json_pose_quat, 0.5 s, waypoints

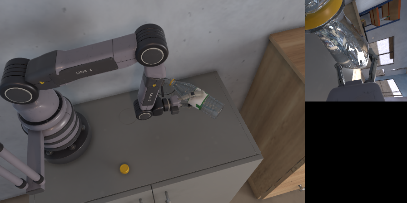R 504 -44 115, 100 -2 -8, 8 -9 99, 59. Camera 261 -516 853, 10 56 -82, 97 -25 -6
{"arm": {"position": [0.504, -0.044, 0.115], "rotation": [0.463, 0.548, 0.491, 0.495], "gripper": 0.059}}

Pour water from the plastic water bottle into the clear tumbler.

{"arm": {"position": [0.505, -0.045, 0.119], "rotation": [0.479, 0.533, 0.492, 0.495], "gripper": 0.055}}
